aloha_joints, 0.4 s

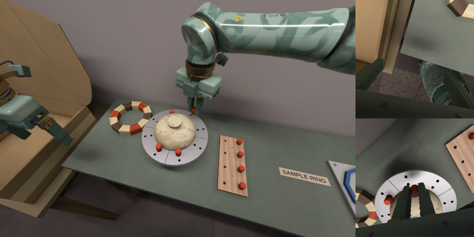R joints 124 9 -99 85 -105 103 -109, 550 5 132, -2 0 -100, -48 -88 1, 14. L joints 137 91 -100 137 150 -130 94, 379 370 149, 0 0 -100, 0 -100 0, 110. Torso joints 167. Base. Camera 248 12 430, 65 10 -76, 15 -99 0
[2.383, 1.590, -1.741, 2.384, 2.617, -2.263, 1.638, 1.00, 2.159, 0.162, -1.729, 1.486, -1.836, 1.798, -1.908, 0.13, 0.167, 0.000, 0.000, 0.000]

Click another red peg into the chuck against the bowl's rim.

[2.383, 1.592, -1.741, 2.384, 2.617, -2.263, 1.637, 1.00, 2.134, 0.114, -1.736, 1.444, -1.850, 1.771, -1.900, 0.00, 0.167, 0.000, 0.000, 0.000]
